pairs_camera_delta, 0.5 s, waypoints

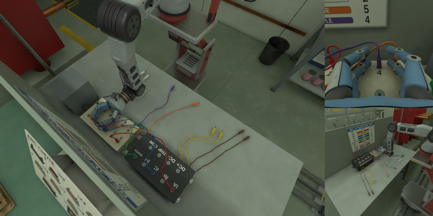R -299 62 777, -64 68 -36, -77 -57 28, 37, tips 19 -27 146, 18 26 146, -18 28 146, -18 -27 146. Base. Camera 830, 1 -45 -89

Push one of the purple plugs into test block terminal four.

position x=+44 y=-63 z=+10 rotation rx=+9.4 ry=+0.5 rz=-3.3 grip=+2 thumb thumb_x=+0 thumb_y=-1 thumb_z=+0 index index_x=+0 index_y=+2 index_z=+0 middle middle_x=+0 middle_y=+5 middle_z=+1 ring ring_x=+0 ring_y=-1 ring_z=+0
